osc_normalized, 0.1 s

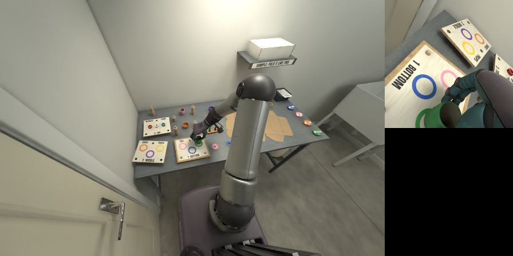R 483 13 83, 0 0 -100, -8 100 0, 34, tips 15 22 124, 23 70 125, 6 72 125, -10 43 56, -22 42 51. Base. Camera 18 140 786, 62 -11 -78, -17 -98 0

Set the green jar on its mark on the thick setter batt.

[0.005, -0.005, -0.030, -0.014, 0.004, 0.000, 0.60, 0.000, 0.000, 0.000, 0.000, 0.000, 0.000, 0.000, 0.000, 0.000, 0.000, 0.000, 0.000, 0.000, 0.000, 0.000, 0.000, 0.000, 0.000]
